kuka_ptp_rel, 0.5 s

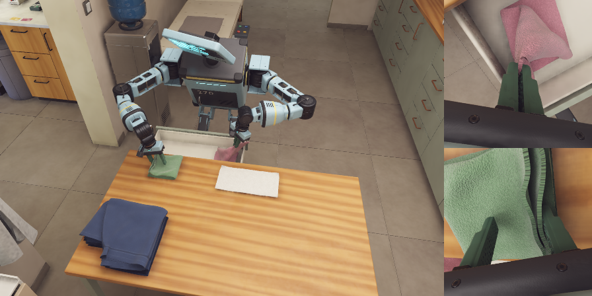R joints 120 38 -90 82 -82 77 -140, 603 -192 835, 2 25 -97, 4 -97 -24, 52. L joints 118 54 -89 129 -91 79 -145, 409 175 837, 1 -20 -98, -64 -75 14, 3. Torso joints 330. Base. Camera 1671 326 2033, -71 -13 -69, -17 98 0

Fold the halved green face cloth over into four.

R: PTP_REL {A1 1.10, A2 -1.37, A3 -1.18, A4 0.12, A5 -1.82, A6 1.74, A7 1.92}
R: GRIP(65.3)
L: GRIP(0.0)
